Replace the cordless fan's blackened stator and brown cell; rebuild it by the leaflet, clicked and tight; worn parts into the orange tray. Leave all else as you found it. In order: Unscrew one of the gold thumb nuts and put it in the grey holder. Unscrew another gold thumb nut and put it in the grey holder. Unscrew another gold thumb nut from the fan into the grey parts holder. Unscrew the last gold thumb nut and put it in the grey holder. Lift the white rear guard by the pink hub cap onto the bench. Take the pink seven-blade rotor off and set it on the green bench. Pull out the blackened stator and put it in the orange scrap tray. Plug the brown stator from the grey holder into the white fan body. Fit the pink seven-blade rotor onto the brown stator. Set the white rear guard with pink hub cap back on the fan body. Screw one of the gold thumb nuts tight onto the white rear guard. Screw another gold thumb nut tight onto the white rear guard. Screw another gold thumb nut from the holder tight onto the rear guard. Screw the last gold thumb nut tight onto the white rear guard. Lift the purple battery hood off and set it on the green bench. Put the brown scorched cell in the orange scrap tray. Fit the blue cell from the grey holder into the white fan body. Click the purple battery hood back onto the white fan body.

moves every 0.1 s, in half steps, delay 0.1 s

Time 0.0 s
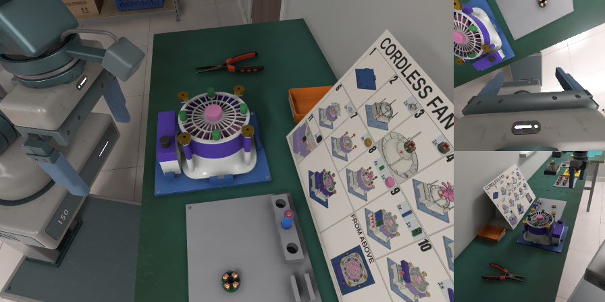C552 R458576309500600500481500402110e378501342

hold
B498500506
B493500520
B489500535
B487500540
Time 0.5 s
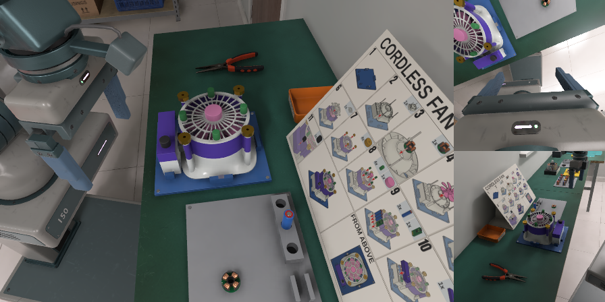C552 R457576312500600500484500401110e377501343

B491500530
hold
hold
hold
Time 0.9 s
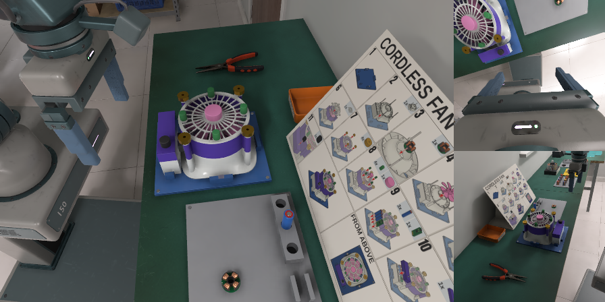C552 R456576320500600500492500400110e373501345

hold
hold
hold
hold
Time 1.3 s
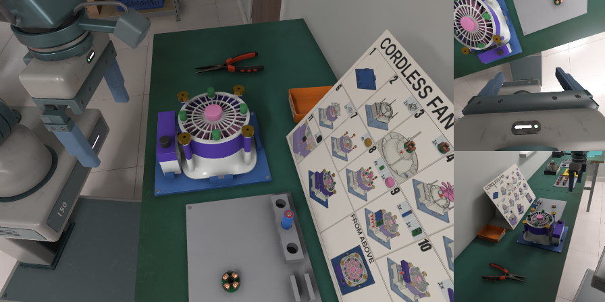C552 R456576319500600500491500400110e373501345

R506506506500528500460
R514514514500560500460
R521520520500582500460
R524522523500594500466
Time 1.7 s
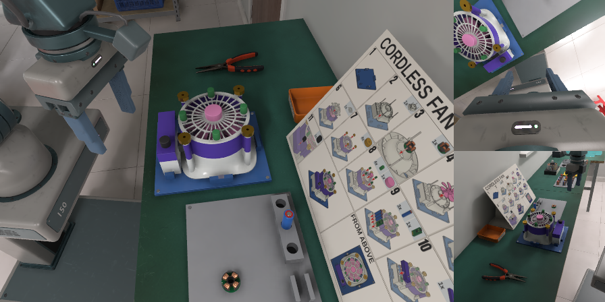C552 R458578321500600500463500407070e375501344

R526524524500598500500
R526524524500600500500
R526522524501600498500
R524522523501602498500
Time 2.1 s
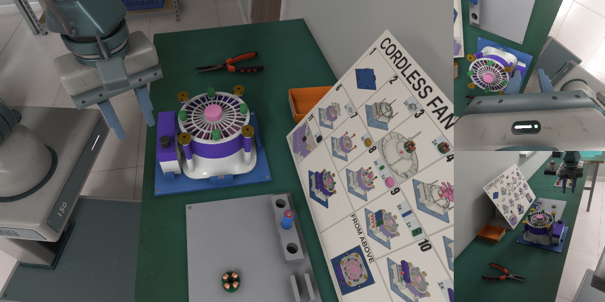C552 R464583326499600500411499454036e380501344

R524524523500602500500
R526524524500600500500
R526524524500600500500
R524522523501600498500
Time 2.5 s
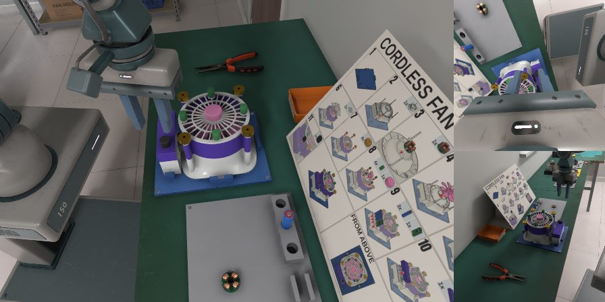C552 R469588331499600500403500526036e385502343

R524522523501600498500
R524522523500598500500
R521520520500584500500
R516516514500566500500
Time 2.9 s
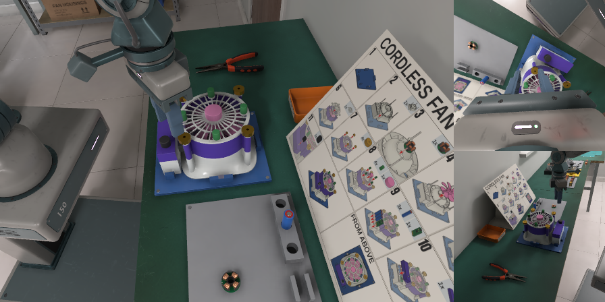C552 R474593336499600500444499583036e391503343

R508508507501538498500
hold
hold
R500500500
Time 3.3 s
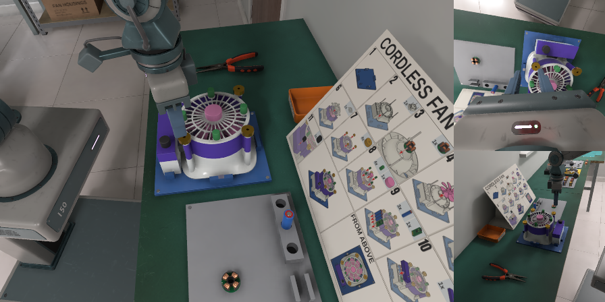C552 R475594337500600500465500594036e393503343

R501502503
R500516511499498502500
R501534522499494502500
R502544524498494499500
R502540520498494499500
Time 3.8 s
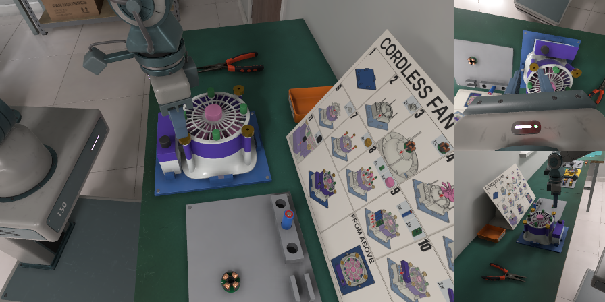C552 R475598340499600500463500593036e395504344

R500524511500496500500
hold
hold
hold
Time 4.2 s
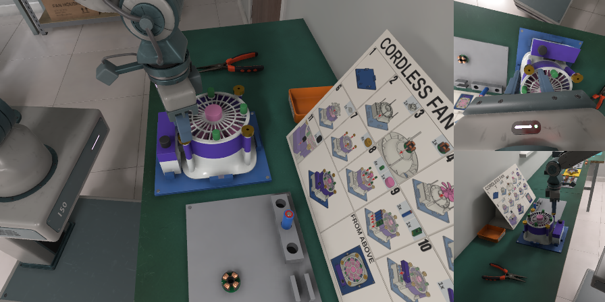C552 R475603342500600500461500592036e397504344

R501524498500500500497
R501544498
R501536498
R500510500501492498467
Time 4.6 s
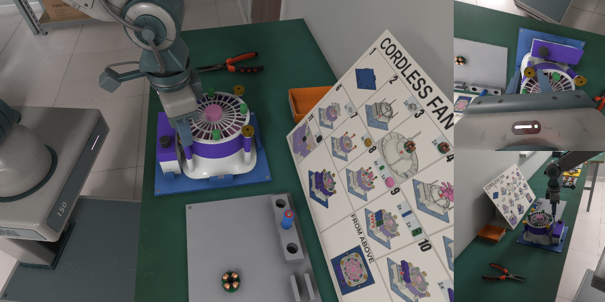C552 R475608342499600500461500592033e399505344

R498500499500450500500
R501498498500406500500
R501498498500384500500
R501498498500378500500
